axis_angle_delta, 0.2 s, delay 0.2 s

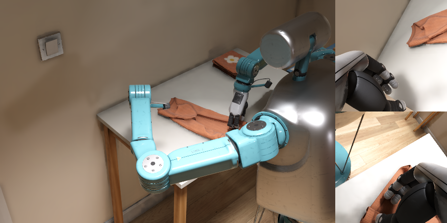R 357 -90 33, 2 -24 -97, -8 97 -24, 30, tips 15 25 124, 21 69 126, 4 70 125. L 562 234 122, 0 0 -100, -75 66 0, 23, tips 15 -28 124, 21 -66 125, 4 -66 125. Base. Camera -287 1110 1097, 51 -61 -60, -77 -64 0

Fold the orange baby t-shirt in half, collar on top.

right position: 0.0 -0.5 -0.1; rotation: 0.98 0.07 0.16 7.4; thumb: 0.0 0.0 0.0; index: 0.0 0.0 0.0; middle: 0.0 0.0 0.0
left position: 0.0 0.0 0.0; gripper: 2.3; thumb: 0.0 0.0 0.0; index: 0.0 -0.1 0.0; middle: 0.1 0.0 0.0
base: 0.0 0.0 0.0
